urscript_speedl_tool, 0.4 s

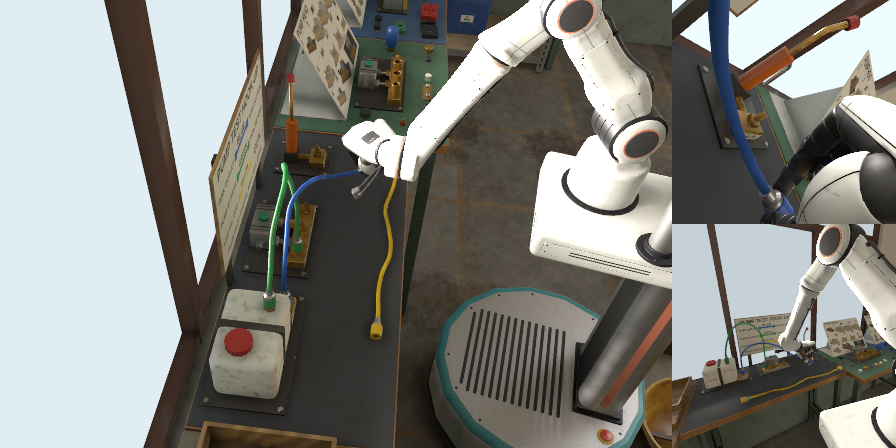R 112 1037 1203, 13 90 42, -58 -28 77, 6, tips 21 48 176, 22 86 178, 10 64 89, -14 61 79, -31 59 72. Camera 1115, 3 72 70, 100 -4 0

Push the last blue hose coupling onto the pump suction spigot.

speedl(in_tool([0.084, -0.001, -0.063, -0.21, 0.37, 0.56]), a=5)
rq_move(255)
set_thumb([0.003, 0.009, -0.003])
set_index([0.003, -0.010, -0.004])
set_middle([0.000, 0.000, 0.000])
set_ring([0.000, 0.000, 0.000])
set_little([0.000, 0.000, 0.000])
